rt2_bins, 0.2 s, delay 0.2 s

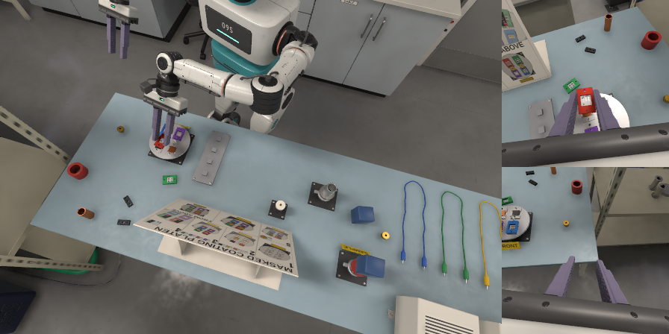R 412 -318 191, 56 10 -82, 17 -99 0, 44. L 557 43 138, 57 13 -81, 21 -98 0, 33. Base. Camera 730 529 910, -34 -22 -92, -62 78 4

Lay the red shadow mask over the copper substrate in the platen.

0 128 128 128 128 128 128 168 126 129 109 126 128 133 255 128 128 128
